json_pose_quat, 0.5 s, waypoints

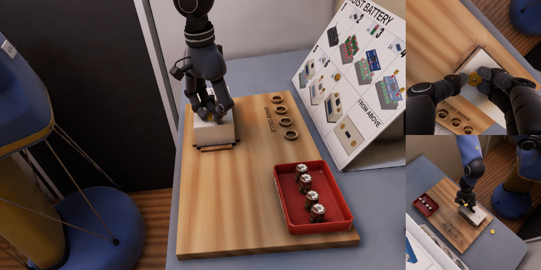R 533 -541 120, 0 0 -100, -16 99 0, 13, tips 0 -19 175, 15 16 177, -15 17 177. Base. Camera 286 -1038 515, 30 71 -64, 86 -50 -15
{"arm": {"position": [0.533, -0.541, 0.120], "rotation": [0.000, 0.081, -0.997, 0.002], "gripper": 0.013, "thumb": [0.000, -0.019, 0.175], "index": [0.015, 0.016, 0.177], "middle": [-0.015, 0.017, 0.177]}, "base": [0.000, 0.000, 0.000]}

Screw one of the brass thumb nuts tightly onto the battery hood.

{"arm": {"position": [0.531, -0.540, 0.118], "rotation": [-0.002, -0.387, -0.922, 0.000], "gripper": 0.000, "thumb": [0.000, -0.012, 0.173], "index": [0.015, 0.012, 0.176], "middle": [-0.015, 0.011, 0.175]}}
